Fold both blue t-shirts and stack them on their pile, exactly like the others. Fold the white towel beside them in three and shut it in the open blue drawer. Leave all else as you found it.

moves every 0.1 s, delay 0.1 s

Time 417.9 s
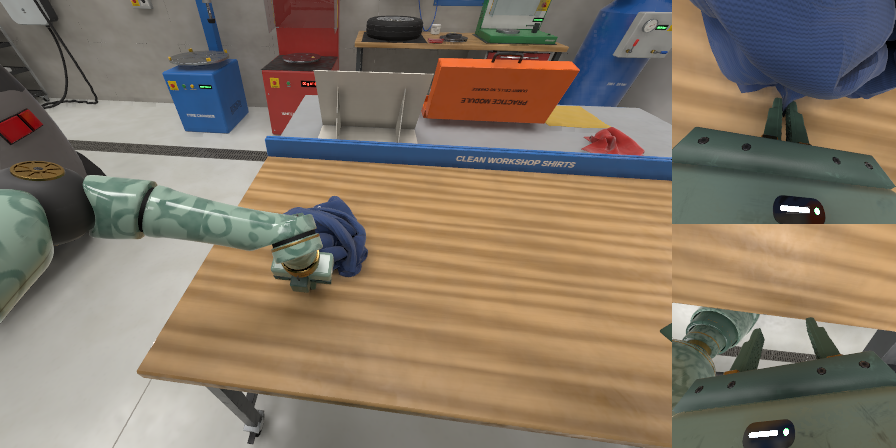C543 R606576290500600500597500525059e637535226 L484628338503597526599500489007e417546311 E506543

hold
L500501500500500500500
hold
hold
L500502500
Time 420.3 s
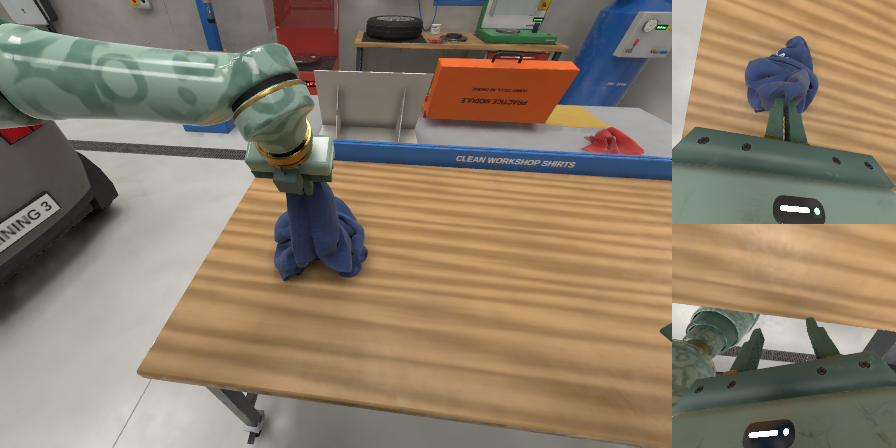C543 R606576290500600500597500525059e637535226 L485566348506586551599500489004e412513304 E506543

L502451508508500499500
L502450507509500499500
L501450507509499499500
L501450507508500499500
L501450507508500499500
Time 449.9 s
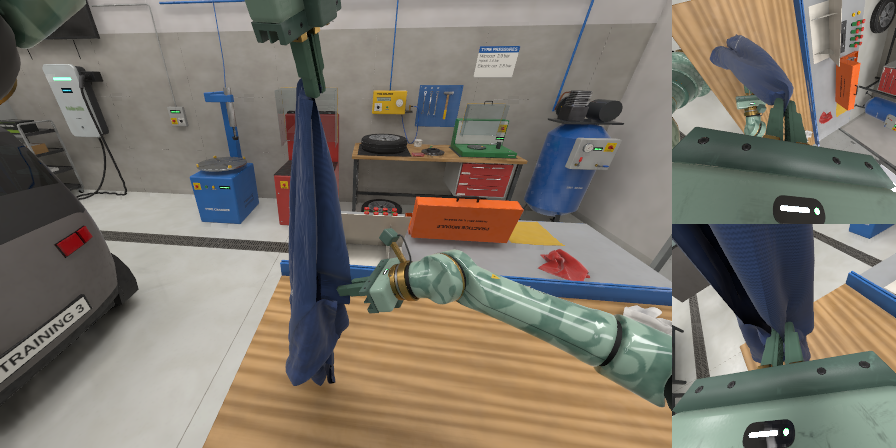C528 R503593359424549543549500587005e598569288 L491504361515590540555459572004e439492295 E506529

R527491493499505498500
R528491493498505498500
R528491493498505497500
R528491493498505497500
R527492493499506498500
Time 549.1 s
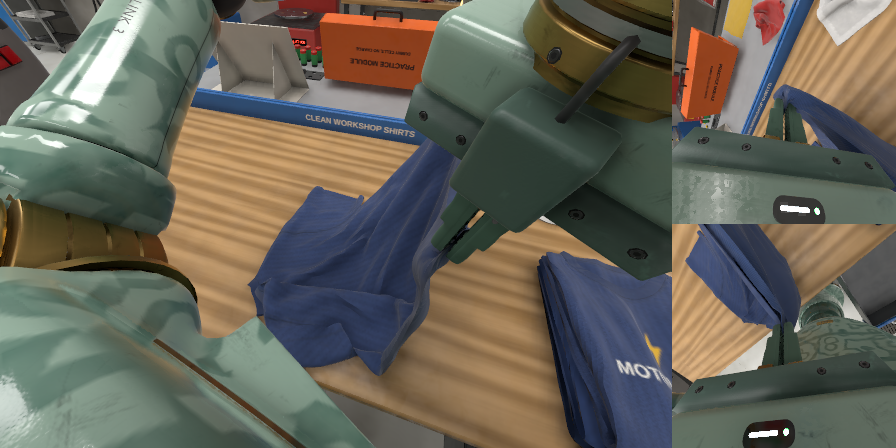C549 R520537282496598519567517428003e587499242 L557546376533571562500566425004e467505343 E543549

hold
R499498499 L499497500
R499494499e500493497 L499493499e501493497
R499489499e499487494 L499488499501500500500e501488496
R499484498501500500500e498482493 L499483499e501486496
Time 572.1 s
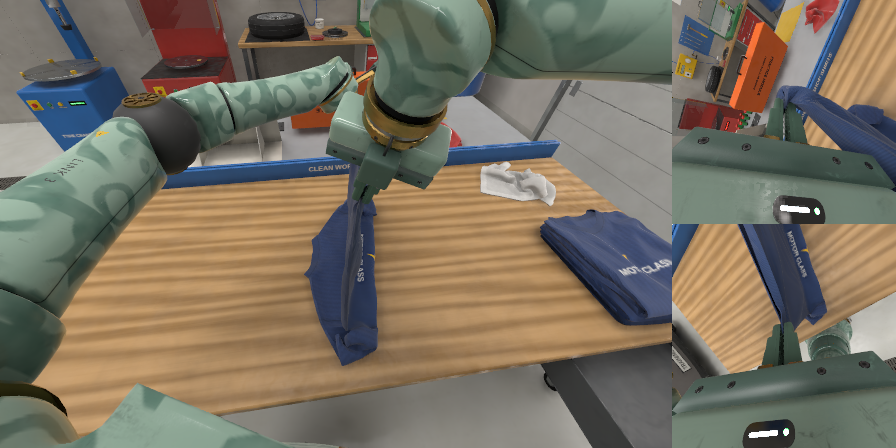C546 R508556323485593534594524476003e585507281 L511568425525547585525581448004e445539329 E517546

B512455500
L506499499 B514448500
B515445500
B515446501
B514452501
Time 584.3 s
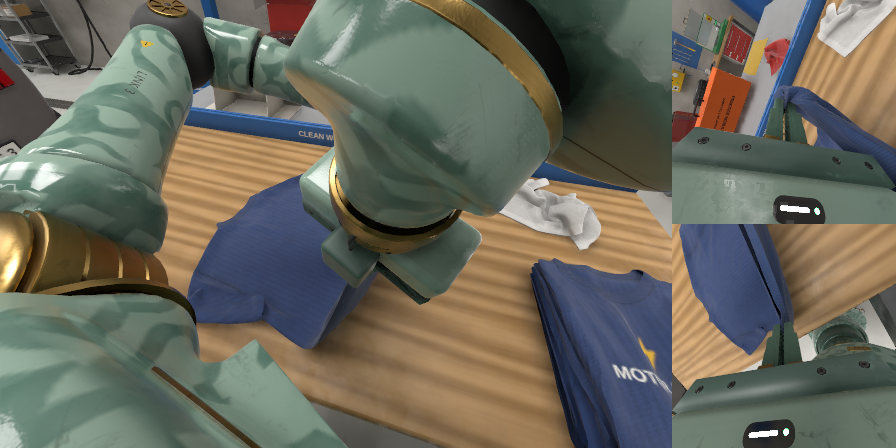C546 R507555295500593537575524439003e575503251 L551567386558547567501582442004e450520348 E543546

R520522490498499503500 L520518493498499502500
R519521490498499503500 L520518494498498502500
R518520490498499502500 L518517494498498502500
R518520491498499502500 L518518493498498502500
R519521490498500503500 L518518493498499502500
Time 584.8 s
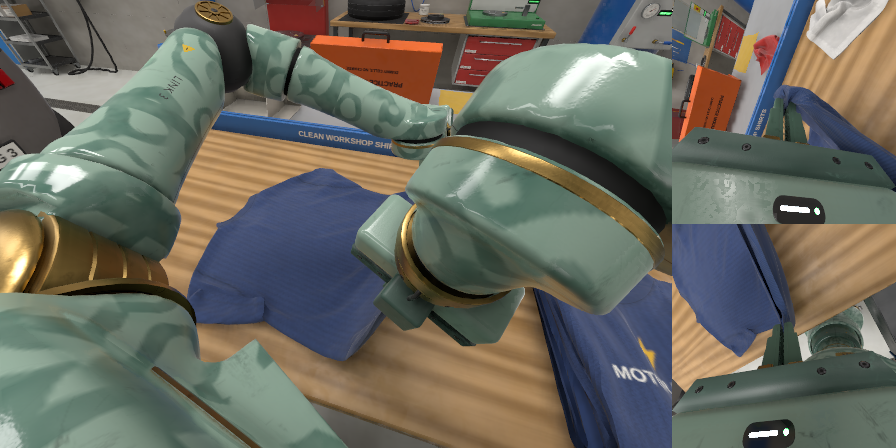C546 R516566290496594534575526439003e587512248 L560576383554552567500579439004e463521348 E543546

R519521490498500503500 L519518493497499502500
R519521490498499502500 L519517493497498502500
R518521490498499502500 L518517493498498502500
R518521490498499502500 L518518493498499502500
R518520491498499503500 L518517493498499502500
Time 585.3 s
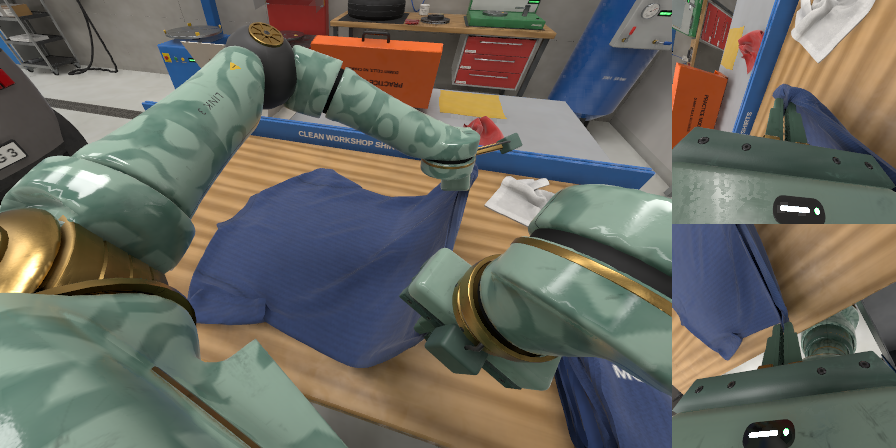C546 R527578286491595531575527439003e598521241 L570587379550557565499576435004e476526346 E543546

R518520491498500503500 L518517493498498502500
R518521490498499503500 L518518493497498502500
R517523490498497503500 L517518493497499502500e524509490
R516525490498496503500 L515519493497499502500e521510490
R515525491499496504500 L514520493497499502500
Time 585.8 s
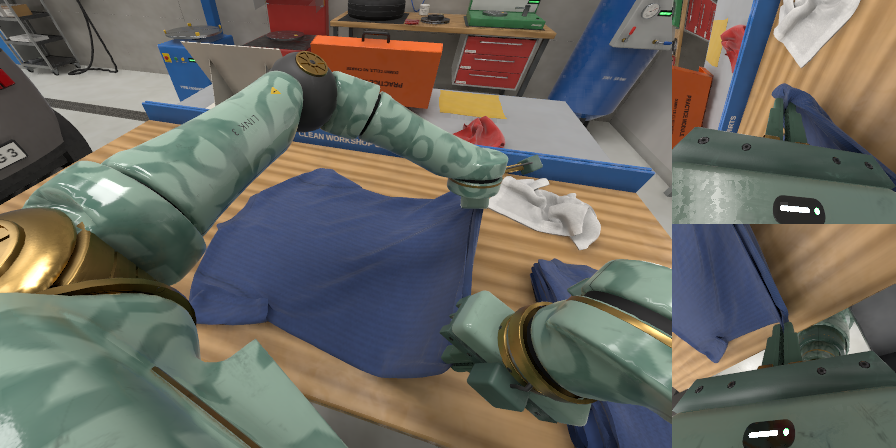C546 R537590281485595527575529440003e608531231 L580597375546562564498572431004e489532341 E543546

R515525491499496504500 L514521494497499502500
R515525491498496504500 L514521494497499502500
R515525491498495504500 L514521493497499502500
R514525491498495504500 L514520493497499501500
R514525491498495504500 L514520493497499501500
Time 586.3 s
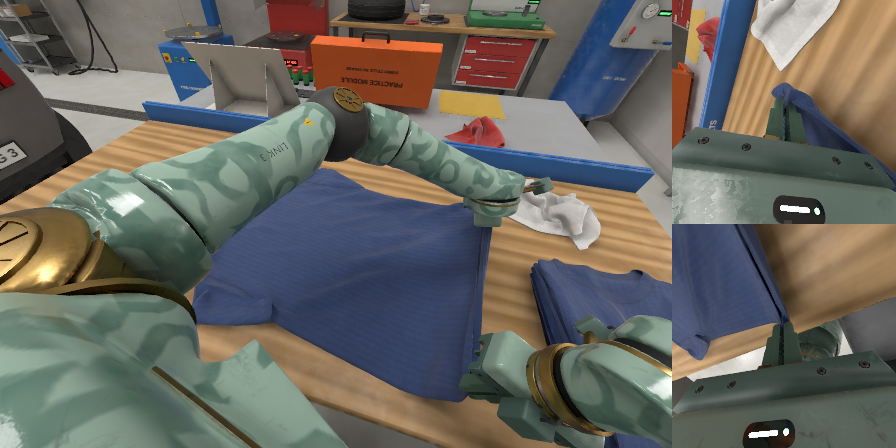C546 R546604277477595523577532445003e614541220 L588609372541568561496568427004e499540336 E543546

R515525491498495504500 L515520493497499502500
R515525491498496504500 L515521493497499502500
R515525491499496505500 L514521493497499502500
R514523491499496504500 L513519494497499501500
R509514494499497502500 L508511496
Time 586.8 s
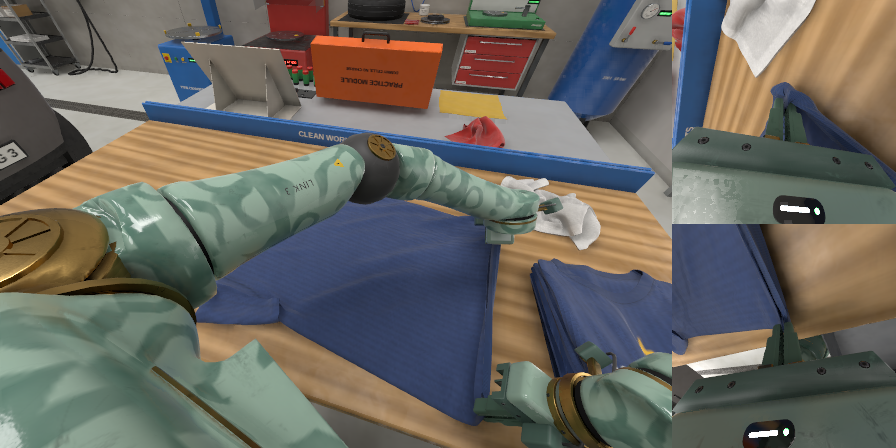C546 R554618273468593518579537451003e617550209 L596620368538573557495563423004e509551326 E543546

L502503499500500500500
hold
hold
hold
L500499501500500500500
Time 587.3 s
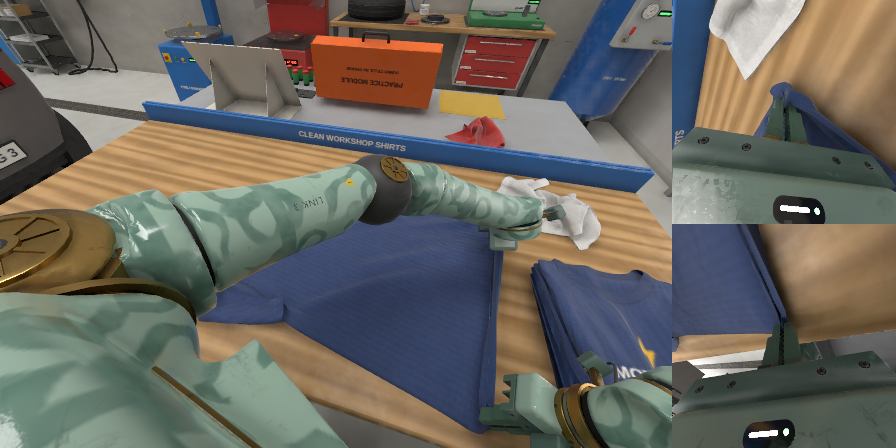C546 R557622271466593517579537452003e617552207 L598623367537574556495562422004e512554322 E543546

R499500499 L499499499
R498500491500500502500e502498493 L498500491498499503500
R497500482501500503500 L497501484497499506500
R497500478501500503500 L497501479497499507500
R496501477501499503500 L496502478497498507500
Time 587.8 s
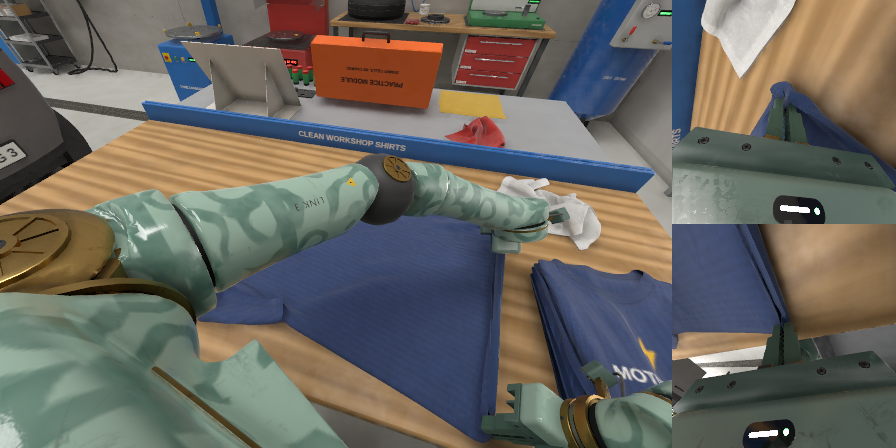C546 R556622267464592517579540453003e618551203 L597624363534577554493560420004e513554321 E543546

R496502478501499504500 L495502479496498507500
R497502478501500504500 L495502479496499507500
R497501477501500503500 L495502479496499508500
R496500478501500503500 L496502480496498507500
R497500487 L497500487498499504500
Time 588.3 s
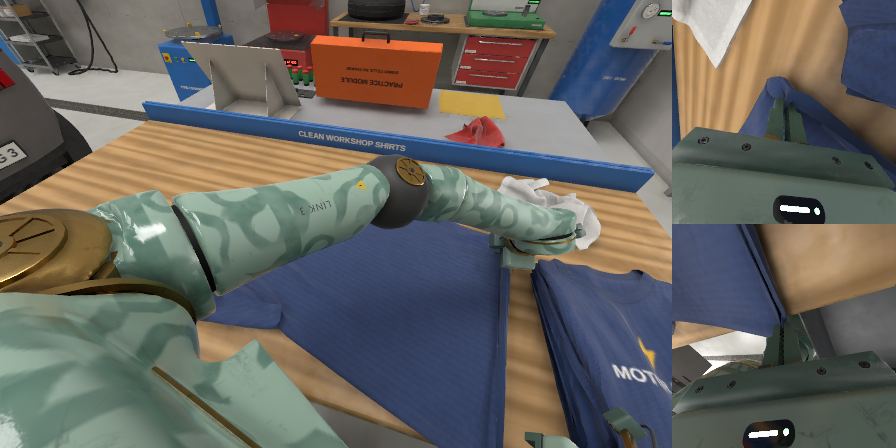C546 R555623256459589520576545454003e619553190 L595625352522584549487553416004e516552317 E543546

hold
R499500499
hold
hold
L500499502500499500510
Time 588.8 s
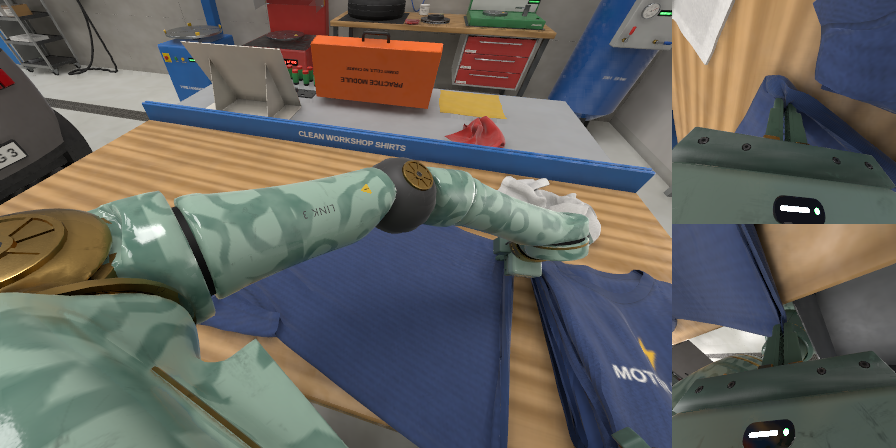C546 R554623252458588520576547454003e619553186 L595626348519586548486550415004e517552315 E543546

L500499503500499501514
L500499503
L500499502501500500500
L503499507503500497500
L506499514504500495504
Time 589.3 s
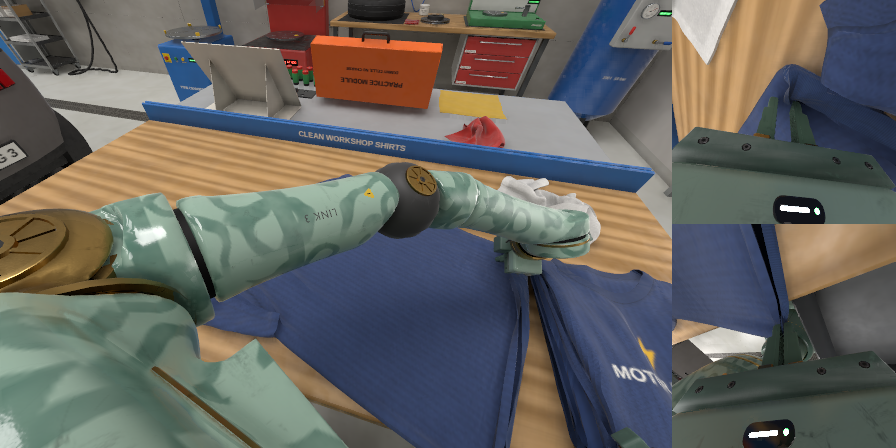C546 R554623252458588520576547454003e619553186 L595625349517586548486551415018e518552314 E543546

L507499517505501494500
L507499517505501494500
L506499517505501495500
L505499516504501496500
L504499516504501496500
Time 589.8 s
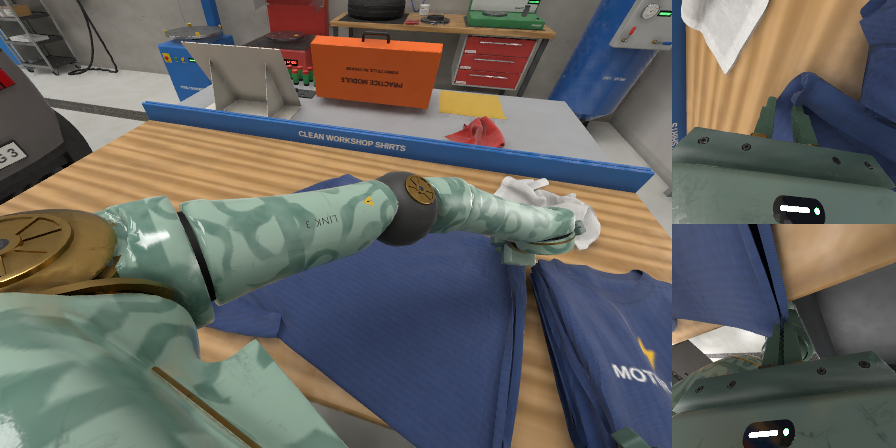C546 R554623252458588520576547454003e619553186 L599625358526580555491558419022e518555313 E543546

L504499516504501496500
L504500516503500496500
L503498514503500496500
L500492508
L496486502500501499504
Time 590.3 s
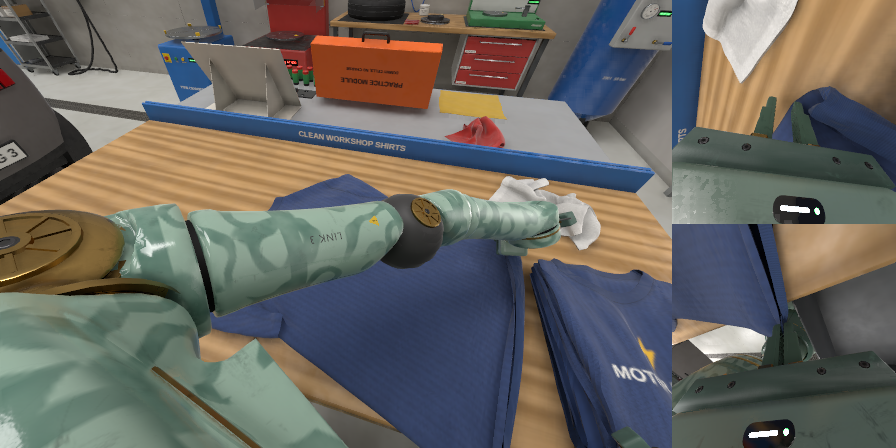C546 R554623253458588520576547454003e619553187 L601624366532574559494564423022e519560308 E543546

L492483499498500500500
L491482498498500501500
L493482498
L493482498499500501504
L493483498498500501500
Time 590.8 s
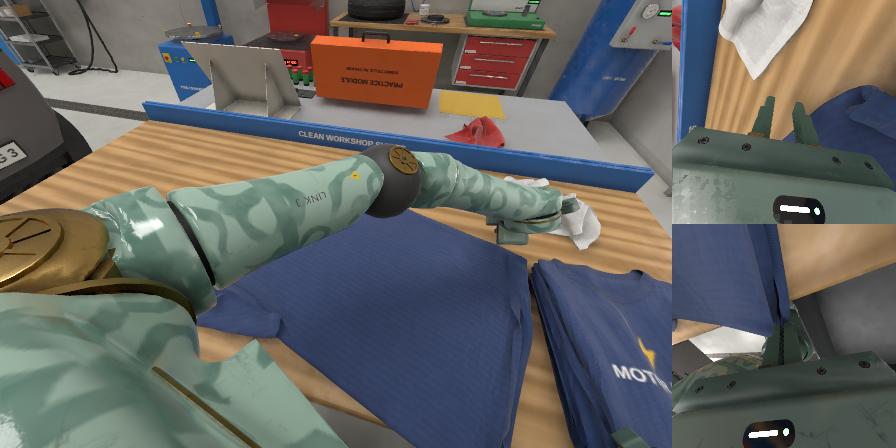C546 R554623252458588520576547454003e619553186 L598616366532575558494563422026e513549321 E543546

L493484498498500501500
L496490499
hold
hold
L480495497497503503500
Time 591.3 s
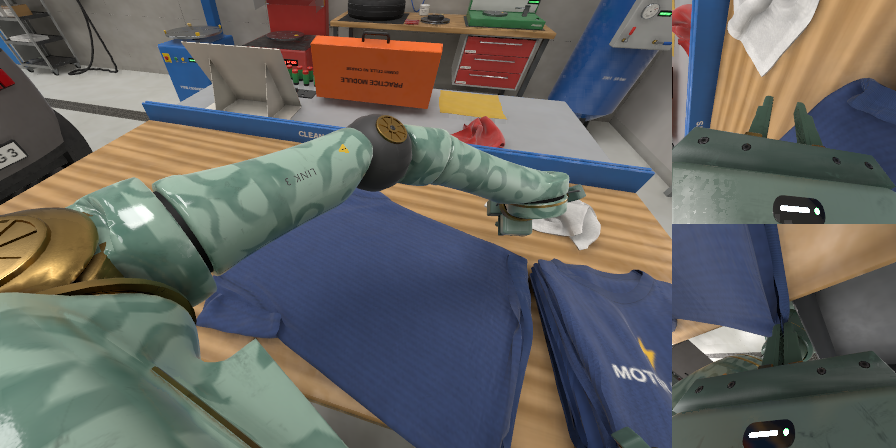C546 R554623252458588520576547454003e619553186 L595610366531577556493561421030e510543326 E543546

L459490494494507506503
L449488494492508507500
L450489494492508508500
L451489493492508508500
L451490493492509508503
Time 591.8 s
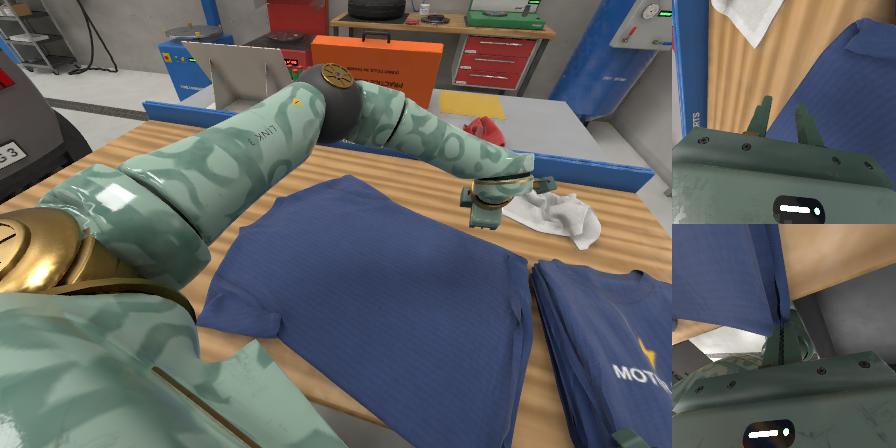C546 R554623252458588520576547454003e619553186 L577606363529584545479552417033e493532339 E543546

L450489493493509508500
L450489494493508509500
L450489493492508509500
L450489493492508508503
L449489493492508508500
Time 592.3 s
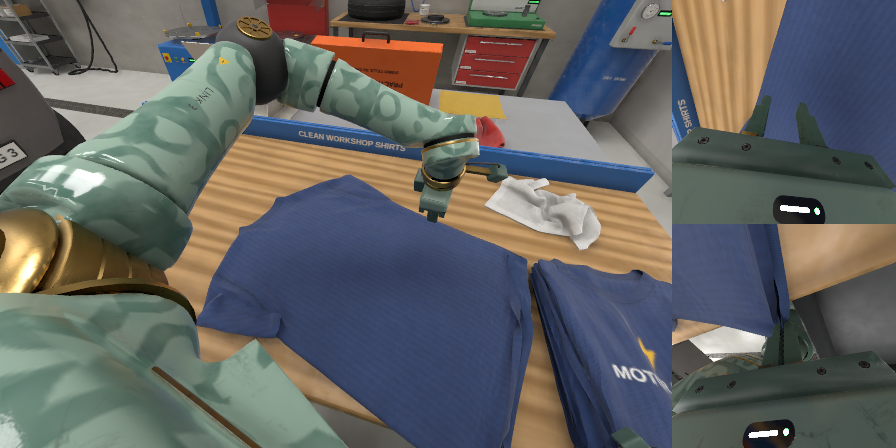C546 R554623252458588520576547454003e619553186 L550600360522593529459536416036e470523347 E543546

L449489493492508509500
L450489493492508509500
L450489494492508508503e461489496
L449489494493509508500e461491494
L449488493493508508500e461499494
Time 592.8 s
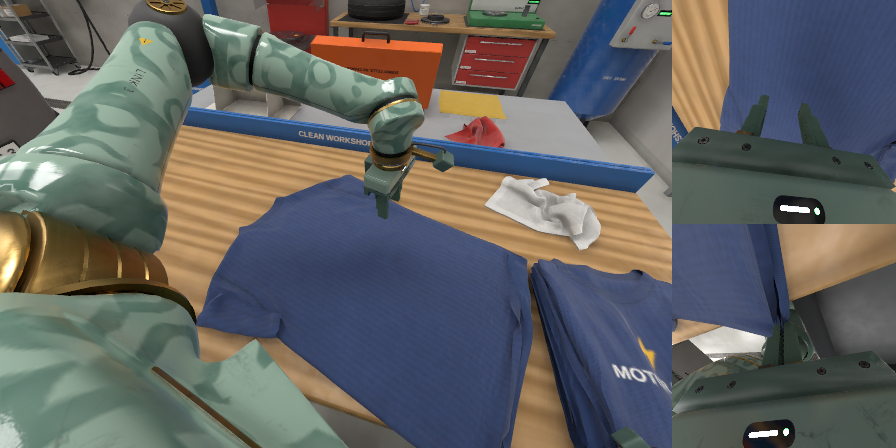C546 R554623252458588520576547454003e619553186 L524594356512598513443517420042e448518347 E543546

L449489493492508509500e461507494
L453489494493508508500e465508493
L470494496495505505500e478506495
L489497498e494501498
Le501499500
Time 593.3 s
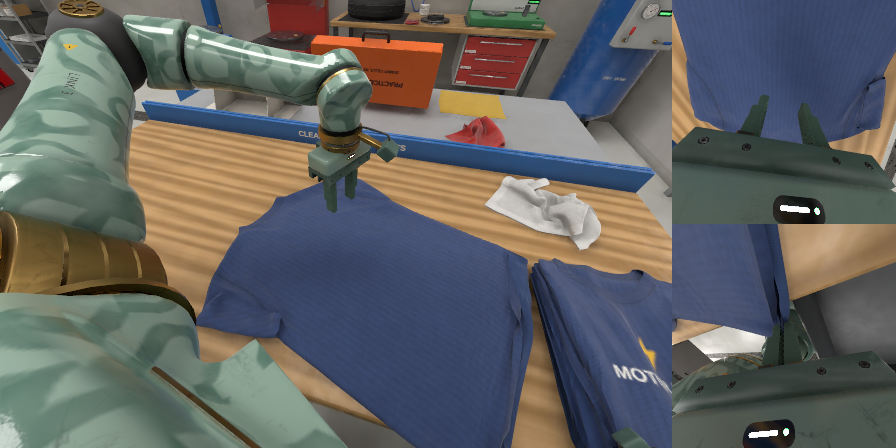C546 R554623252458588520576547454003e619553186 L500589353501600500431501427042e429520344 E543546

L500499500500500501500
hold
hold
hold
hold
R501500499 B500500501
